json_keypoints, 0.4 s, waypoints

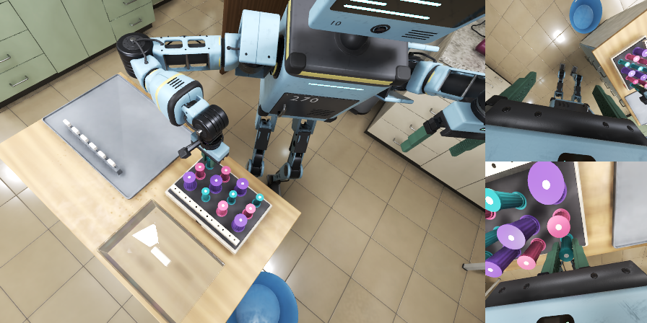R 318 -361 966, 0 0 -100, -62 -79 0, 23. L 412 129 1285, 0 0 -100, 0 -100 0, 110. Base. Camera 695 -343 1692, -46 11 -88, -1 99 13
{"right": {"points": [317.1, -360.7, 1086.2, 330.8, -343.6, 966.3, 304.3, -377.5, 966.2]}, "left": {"points": [412.3, 128.5, 1404.9, 412.2, 63.6, 1284.8, 412.2, 193.6, 1284.9]}, "base": [0.0, 0.0, 0.000]}

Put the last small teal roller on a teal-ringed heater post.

{"right": {"points": [317.0, -360.6, 1085.3, 335.4, -337.7, 965.4, 299.6, -383.4, 965.2]}, "left": {"points": [412.2, 128.4, 1404.6, 412.1, 63.5, 1284.5, 412.1, 193.5, 1284.6]}}
